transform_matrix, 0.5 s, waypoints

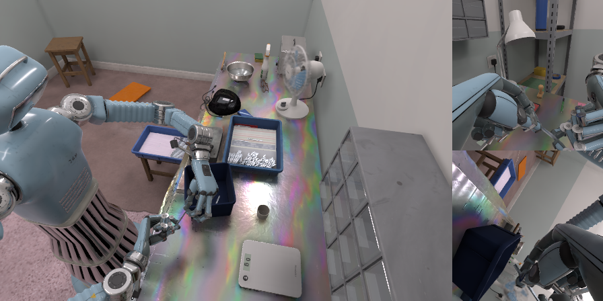R 475 -51 196, 82 51 -25, -55 82 -13, 0, tips 19 76 126, 19 94 127, 6 65 80, -10 65 57, -22 63 51. L 523 -16 246, -46 -41 -79, -65 76 -1, 10, tips 25 -81 126, 24 -95 126, 7 -119 127, -9 -63 65, -21 -61 57. Camera 685 -384 953, -10 67 -74, 99 17 3
right matrix: -0.141 -0.550 0.823 0.475 -0.246 0.825 0.509 -0.051 -0.959 -0.130 -0.252 0.196; gripper: 0.000; thumb: 0.019 0.076 0.126; index: 0.019 0.094 0.127; middle: 0.006 0.065 0.080; ring: -0.010 0.065 0.057; little: -0.022 0.063 0.051
left matrix: -0.602 -0.650 -0.463 0.523 -0.506 0.760 -0.409 -0.016 0.618 -0.012 -0.786 0.246; gripper: 0.010; thumb: 0.025 -0.081 0.126; index: 0.024 -0.095 0.126; middle: 0.007 -0.119 0.127; ring: -0.009 -0.063 0.065; little: -0.021 -0.061 0.057

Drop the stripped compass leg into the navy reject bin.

right matrix: -0.141 -0.550 0.823 0.475 -0.245 0.825 0.510 -0.051 -0.959 -0.130 -0.252 0.195; thumb: 0.018 0.084 0.123; index: 0.019 0.085 0.124; middle: 0.007 0.064 0.076; ring: -0.011 0.065 0.057; little: -0.021 0.062 0.051
left matrix: -0.602 -0.650 -0.463 0.524 -0.506 0.760 -0.409 -0.015 0.618 -0.013 -0.786 0.247; gripper: 0.000; thumb: 0.025 -0.083 0.125; index: 0.024 -0.092 0.125; middle: 0.007 -0.118 0.127; ring: -0.009 -0.063 0.064; little: -0.020 -0.061 0.057
